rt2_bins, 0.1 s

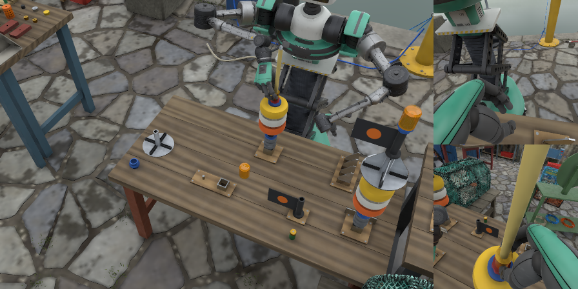R 460 -7 379, -2 45 -89, 100 6 1, 17, tips 9 32 123, 25 64 125, 7 65 126, -10 42 56, -22 41 51. L 370 256 186, -22 41 -89, 87 49 1, 18, tips 15 -30 124, 23 -63 125, 6 -64 125, -10 -40 66, -21 -39 60. Base. Camera 1692 352 1523, -58 -30 -76, -44 90 -2

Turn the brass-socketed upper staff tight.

0 127 128 128 128 128 113 250 128 128 128 128 128 128 128 128 128 128 128 128 128 128 128 128 128 128 128 128 128 207 128 128 128 128 128 128 128 128 128 128 128 128 128 128 128 128 128 128
